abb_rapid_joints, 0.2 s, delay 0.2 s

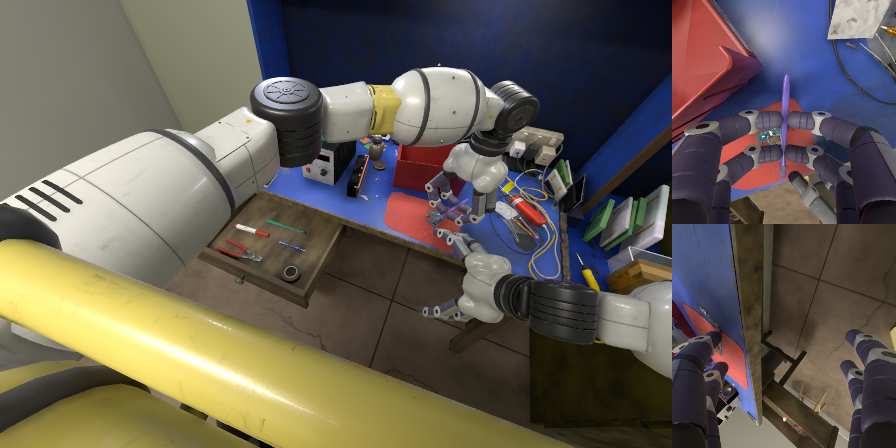R joints 86 50 -112 136 -149 54 95, 586 -146 722, 51 38 -77, -82 -7 -58, 202, tips 30 -117 235, 29 117 235, -29 117 235, -29 -116 235. L joints 90 -8 -95 52 -86 87 -62, 777 -141 788, -2 2 -100, -53 -85 -1, 4, tips 29 16 210, 29 -13 210, -29 -14 210, -29 13 210. Torso joints 542. Camera 143 25 1401, 59 21 -78, 33 -94 0
T_ROB_R: MoveAbsJ [86.1,50.1,-112.5,135.7,-149.2,54.2,95.4], vmax, fine, tool0;
T_ROB_R: g_MoveTo 201.7;
T_ROB_R: Set_thumb [29.7,-117.1,235.0];
T_ROB_R: Set_index [29.5,116.5,234.7];
T_ROB_R: Set_middle [-29.5,116.5,234.7];
T_ROB_R: Set_ring [-29.5,-116.5,234.7];
T_ROB_L: MoveAbsJ [90.2,-8.4,-95.3,52.3,-86.4,87.1,-61.6], vmax, fine, tool0;
T_ROB_L: g_MoveTo 3.6;
T_ROB_L: Set_thumb [29.5,15.7,210.1];
T_ROB_L: Set_index [29.5,-13.4,209.8];
T_ROB_L: Set_middle [-29.5,-13.5,209.8];
T_ROB_L: Set_ring [-29.5,13.0,210.0];
Set_torso [542.1];

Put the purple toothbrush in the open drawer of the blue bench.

T_ROB_R: MoveAbsJ [86.3,50.0,-112.5,135.3,-148.0,53.7,95.1], vmax, fine, tool0;
T_ROB_R: g_MoveTo 192.7;
T_ROB_R: Set_thumb [29.7,-112.1,235.9];
T_ROB_R: Set_index [29.5,116.3,234.7];
T_ROB_R: Set_middle [-29.5,116.3,234.7];
T_ROB_R: Set_ring [-29.5,-116.3,234.7];
T_ROB_L: MoveAbsJ [90.7,-8.5,-95.0,52.1,-86.0,87.8,-61.8], vmax, fine, tool0;
T_ROB_L: g_MoveTo 0.0;
T_ROB_L: Set_thumb [29.5,11.9,208.0];
T_ROB_L: Set_index [29.5,-5.8,205.5];
T_ROB_L: Set_middle [-29.5,-5.3,205.6];
T_ROB_L: Set_ring [-29.5,6.0,206.2];
